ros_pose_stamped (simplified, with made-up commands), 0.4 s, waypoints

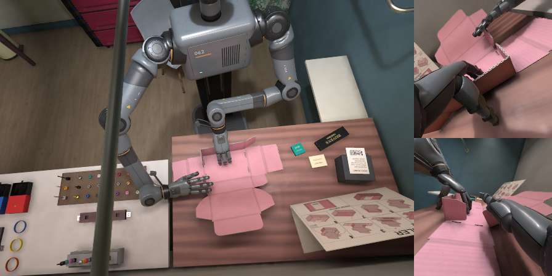R 485 -219 826, -32 57 -76, 33 82 47, 27, tips 58 103 74, 33 140 101, 6 154 101, -22 144 96. L 383 -72 815, 5 0 -100, -100 1 -5, 96, tips 17 13 122, 29 -106 123, 6 -107 124, -18 -107 121. Base. Camera 692 -101 1858, -35 -2 -94, 22 97 -10
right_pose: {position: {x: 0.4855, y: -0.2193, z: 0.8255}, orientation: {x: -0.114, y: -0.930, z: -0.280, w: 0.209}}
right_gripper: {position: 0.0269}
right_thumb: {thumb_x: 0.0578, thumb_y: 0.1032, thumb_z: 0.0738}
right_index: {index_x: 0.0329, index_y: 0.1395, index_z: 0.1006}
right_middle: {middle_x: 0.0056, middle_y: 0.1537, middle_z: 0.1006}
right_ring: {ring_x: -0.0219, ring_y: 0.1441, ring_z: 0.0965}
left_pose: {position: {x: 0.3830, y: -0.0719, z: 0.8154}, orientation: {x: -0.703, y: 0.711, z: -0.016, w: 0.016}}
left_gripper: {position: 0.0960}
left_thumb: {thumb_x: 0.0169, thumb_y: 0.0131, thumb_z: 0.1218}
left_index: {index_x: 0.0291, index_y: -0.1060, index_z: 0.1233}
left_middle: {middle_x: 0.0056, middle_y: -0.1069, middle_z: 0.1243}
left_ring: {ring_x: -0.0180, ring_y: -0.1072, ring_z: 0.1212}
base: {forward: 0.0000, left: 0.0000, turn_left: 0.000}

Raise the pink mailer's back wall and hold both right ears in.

right_pose: {position: {x: 0.4611, y: -0.2139, z: 0.8205}, orientation: {x: -0.098, y: -0.942, z: -0.281, w: 0.154}}
right_gripper: {position: 0.0268}
right_thumb: {thumb_x: 0.0587, thumb_y: 0.1023, thumb_z: 0.0748}
right_index: {index_x: 0.0332, index_y: 0.1416, index_z: 0.0972}
right_middle: {middle_x: 0.0056, middle_y: 0.1522, middle_z: 0.1022}
right_ring: {ring_x: -0.0221, ring_y: 0.1451, ring_z: 0.0961}
left_pose: {position: {x: 0.3805, y: -0.0688, z: 0.7955}, orientation: {x: -0.699, y: 0.715, z: 0.015, w: -0.013}}
left_gripper: {position: 0.0881}
left_thumb: {thumb_x: 0.0168, thumb_y: 0.0128, thumb_z: 0.1217}
left_index: {index_x: 0.0291, index_y: -0.1063, index_z: 0.1232}
left_middle: {middle_x: 0.0056, middle_y: -0.0959, middle_z: 0.1285}
left_ring: {ring_x: -0.0179, ring_y: -0.1064, ring_z: 0.1210}
base: {forward: -0.0002, left: 0.0000, turn_left: 0.000}
